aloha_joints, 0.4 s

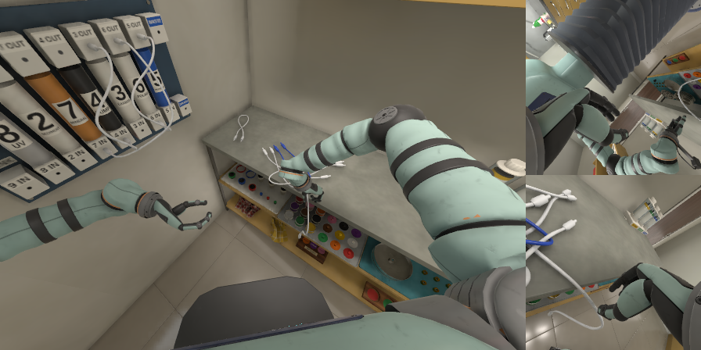R joints 88 35 -124 85 -115 91 -39, 428 -253 897, -5 0 -100, -21 -98 1, 17, tips 13 19 105, 13 60 105, 5 36 63. L joints 42 70 -62 112 -43 63 -31, 338 110 1070, 34 -93 -15, 93 30 20, 25, tips 13 -20 105, 17 -58 106, 3 -58 105. Torso joints 364. Base. Head -8 48. Camera 84 -10 1491, 64 -9 -76, -14 -99 0
[0.729, 1.223, -1.076, 1.962, -0.756, 1.104, -0.539, 0.31, 0.013, -0.020, 0.105, 0.017, -0.058, 0.106, 0.003, -0.058, 0.105, 1.543, 0.610, -2.162, 1.491, -2.009, 1.590, -0.680, 0.21, 0.013, 0.019, 0.105, 0.013, 0.060, 0.105, 0.005, 0.036, 0.063, 0.364, 0.000, 0.000, 0.000, -0.140, 0.838]

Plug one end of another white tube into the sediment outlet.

[0.728, 1.224, -1.075, 1.963, -0.756, 1.104, -0.539, 0.31, 0.013, -0.020, 0.105, 0.017, -0.058, 0.106, 0.003, -0.058, 0.105, 1.439, 0.542, -2.167, 1.375, -2.029, 1.538, -0.661, 0.21, 0.013, 0.019, 0.105, 0.013, 0.060, 0.105, 0.005, 0.036, 0.062, 0.364, 0.000, 0.000, 0.000, -0.139, 0.837]
